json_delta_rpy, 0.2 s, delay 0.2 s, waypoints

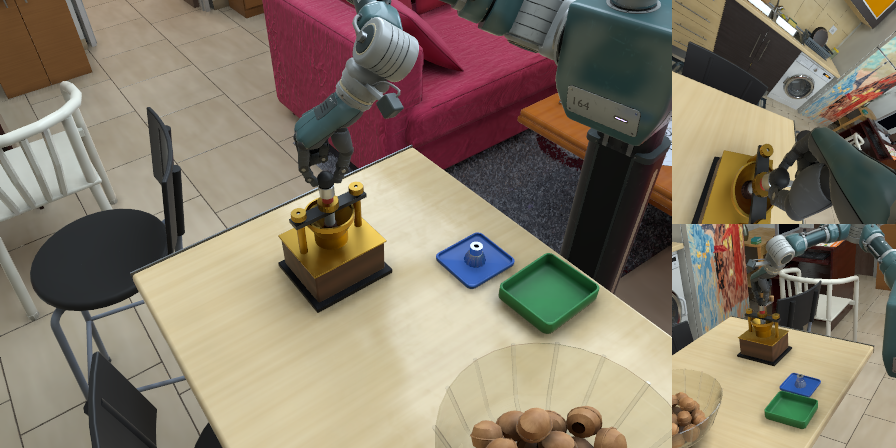R 567 -184 213, -1 -1 -100, 86 -51 0, 10, tips 17 29 124, 16 64 125, 7 44 67, -10 40 59, -21 40 54. Camera 1013 424 796, -45 -59 -67, -76 65 -7

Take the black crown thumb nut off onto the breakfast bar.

{"arm": {"position": {"x": 0.4, "y": -0.3, "z": 0.2}, "rotation": {"roll": 0.8, "pitch": -0.2, "yaw": 38.1}, "grip": 0.00, "thumb": {"thumb_x": -0.9, "thumb_y": 14.4, "thumb_z": -4.0}, "index": {"index_x": 2.4, "index_y": -15.6, "index_z": -5.0}, "middle": {"middle_x": 0.0, "middle_y": 0.0, "middle_z": -3.0}, "ring": {"ring_x": -0.1, "ring_y": 0.6, "ring_z": -1.7}, "little": {"little_x": -0.1, "little_y": 1.3, "little_z": -2.0}}}
